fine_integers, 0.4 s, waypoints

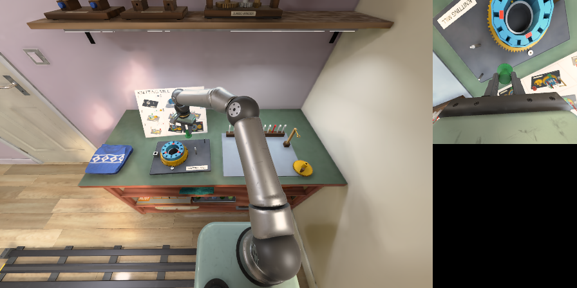R 612 321 126, 0 0 -100, 34 94 0, 26. Base. Head 0 50. Camera 10 150 726, 64 0 -77, 0 -100 0
61197,32073,12583,-5342,-30958,72,2638,0,0,0,15,8728

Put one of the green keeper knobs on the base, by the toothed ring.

61206,37974,12611,2487,-31287,-37,2299,1,1,0,13,8728
